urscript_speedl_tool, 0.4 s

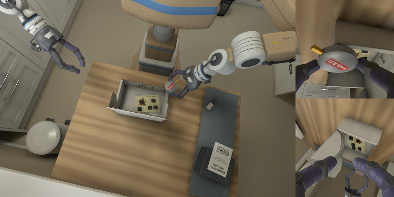R -227 495 264, 57 69 -45, 18 43 88, 22, tips 0 -20 146, 0 19 146. L 131 601 226, -50 87 -4, 8 0 -100, 49, tips 0 24 146, 0 -42 146. Base. Camera 1547, 4 96 28, 100 -5 0

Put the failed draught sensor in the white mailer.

speedl(in_tool([0.004, 0.000, -0.001, 0.00, 0.00, 0.00]), a=5) # right
rq_move(208) # right
set_thumb([0.000, 0.000, 0.000]) # right
set_index([0.000, 0.000, 0.000]) # right
speedl(in_tool([-0.155, -0.013, 0.092, 0.01, 0.00, 0.00]), a=5) # left
rq_move(185) # left
set_thumb([0.000, 0.000, 0.000]) # left
set_index([0.000, 0.000, 0.000]) # left
set_base([0.000, 0.000, 0.000])
